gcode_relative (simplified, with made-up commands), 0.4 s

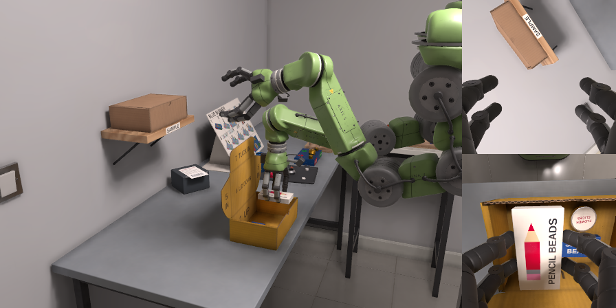R 510 -55 969, 0 0 -100, 1 100 0, 48, tips 19 -32 146, 18 32 146, -18 32 146, -18 -32 146. L 591 126 1313, 93 -13 -34, -19 61 -77, 92, tips 18 54 147, 18 -54 146, -18 -54 147, -18 53 147. Base. Camera 139 1155 1525, 38 -87 -31, -92 -40 -2

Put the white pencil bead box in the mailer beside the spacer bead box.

T1 G91 G1 X8.3 Y1.0 Z-54.7 A0.0 B0.1 C-5.6 S33.6
T2 G91 G1 X0.2 Y0.0 Z-0.1 A0.0 B0.0 C0.0 S92.0
